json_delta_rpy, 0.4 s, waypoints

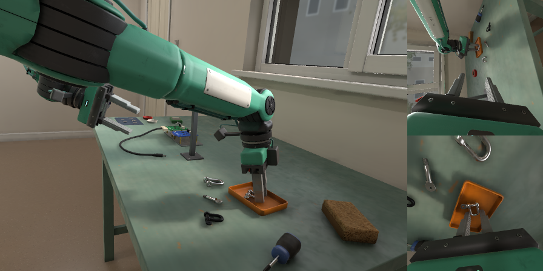R 826 -380 19, 15 -15 -98, 88 48 6, 23. L 623 -106 149, 67 -66 -35, -20 30 -93, 50. Camera 356 -724 301, 61 75 -26, 78 -62 8

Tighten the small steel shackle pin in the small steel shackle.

{"right": {"position": {"x": -0.7, "y": -0.1, "z": 0.0}, "grip": 0.34}, "left": {"position": {"x": -0.1, "y": -0.1, "z": 0.1}, "rotation": {"roll": 0.0, "pitch": -0.1, "yaw": -0.1}}}
